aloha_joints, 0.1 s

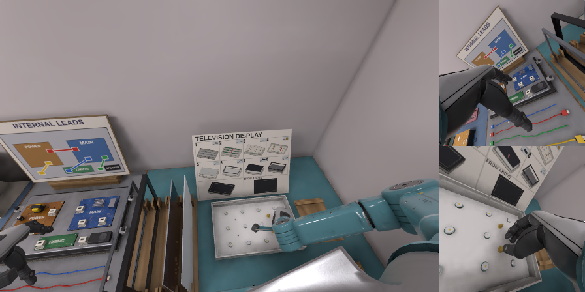R joints 29 53 -92 105 -1 -77 132, 284 -330 36, 0 0 -100, 69 -72 0, 12, tips 14 34 124, 24 61 125, 6 61 125. L joints -10 43 4 127 32 -74 23, 374 348 245, 0 0 -100, -100 0 0, 96, tips 15 12 123, 21 -106 124, 4 -106 125. Torso joints 511. Base. Head -20 45. Camera 95 -27 751, 67 -25 -70, -35 -94 0
[-0.175, 0.753, 0.073, 2.217, 0.558, -1.294, 0.394, 1.00, 0.015, 0.012, 0.123, 0.021, -0.106, 0.124, 0.004, -0.106, 0.125, 0.499, 0.931, -1.607, 1.825, -0.018, -1.340, 2.305, 0.13, 0.014, 0.034, 0.124, 0.024, 0.061, 0.125, 0.006, 0.061, 0.125, 0.511, 0.000, 0.000, 0.000, -0.352, 0.781]

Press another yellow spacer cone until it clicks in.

[-0.177, 0.755, 0.078, 2.219, 0.561, -1.293, 0.394, 1.00, 0.015, 0.012, 0.123, 0.021, -0.106, 0.124, 0.004, -0.106, 0.125, 0.502, 0.952, -1.598, 1.872, -0.015, -1.373, 2.293, 0.16, 0.018, 0.030, 0.125, 0.024, 0.061, 0.125, 0.006, 0.061, 0.125, 0.511, 0.000, 0.000, 0.000, -0.351, 0.781]
